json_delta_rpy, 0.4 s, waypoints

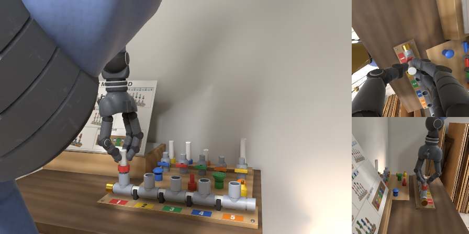R 529 46 961, 4 -2 -100, 98 -20 4, 5, tips 0 -15 176, 15 11 177, -15 15 178. Camera -35 -471 1168, 85 51 -14, 51 -86 -1

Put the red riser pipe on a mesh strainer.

{"arm": {"position": {"x": 1.7, "y": 1.1, "z": -2.0}, "rotation": {"roll": 0.5, "pitch": 1.0, "yaw": -31.1}, "grip": 0.00, "thumb": {"thumb_x": 0.0, "thumb_y": 15.9, "thumb_z": -7.0}, "index": {"index_x": 0.0, "index_y": -9.6, "index_z": -3.8}, "middle": {"middle_x": 0.0, "middle_y": -16.9, "middle_z": -6.9}}}
